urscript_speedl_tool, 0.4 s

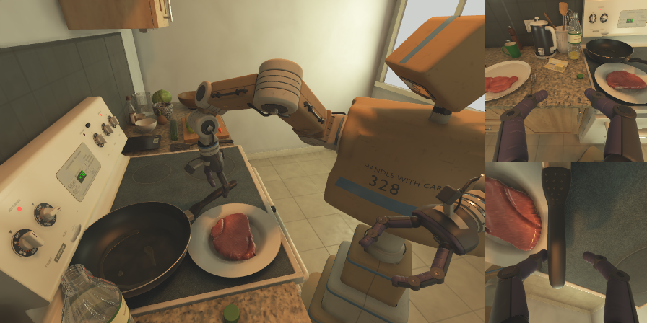R -82 465 616, 11 99 8, -62 0 79, 54, tips 0 -36 146, 0 35 146. L 237 351 263, -87 43 -21, -24 0 97, 59, tips 0 38 146, 0 -38 146. Camera 552, 0 51 86, 100 1 0

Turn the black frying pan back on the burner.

speedl(in_tool([0.017, 0.123, -0.003, -0.04, 0.14, -0.44]), a=5) # right
rq_move(148) # right
set_thumb([0.000, 0.000, 0.000]) # right
set_index([0.000, 0.000, 0.000]) # right
speedl(in_tool([0.000, 0.001, 0.001, 0.00, 0.00, 0.00]), a=5) # left
rq_move(134) # left
set_thumb([0.000, 0.000, 0.000]) # left
set_index([0.000, 0.000, 0.000]) # left
